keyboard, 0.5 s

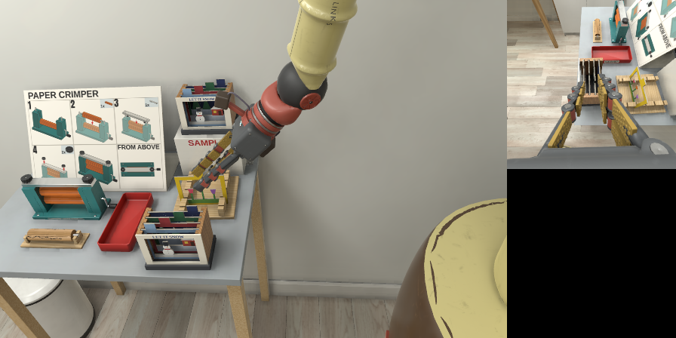R -139 478 593, -71 70 6, 7 -2 100, 24. Base. Camera 719, -5 62 79, 100 8 0

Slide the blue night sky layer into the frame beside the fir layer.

> d23 r18 s18 z62
